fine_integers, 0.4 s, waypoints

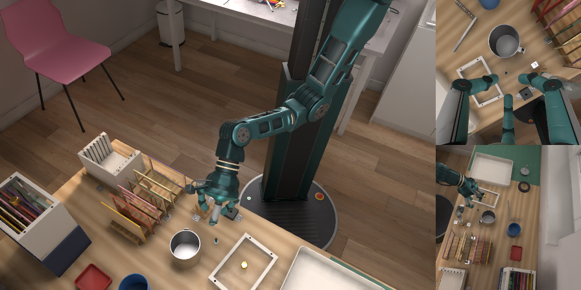R 380 -385 163, 17 -21 -96, -97 15 -20, 42, tips 0 -29 152, 25 15 152, -25 14 152. Base. Camera 815 -384 959, -65 2 -76, 3 100 0
37963,-38525,16304,20004,-23720,4292,4165,0,-2907,15204,2541,1467,15209,-2508,1448,15218,0,0,0

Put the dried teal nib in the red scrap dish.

39466,-37934,7277,22780,-18656,7758,4156,0,-2928,15147,2546,1481,15204,-2539,1451,15227,7,2,-3
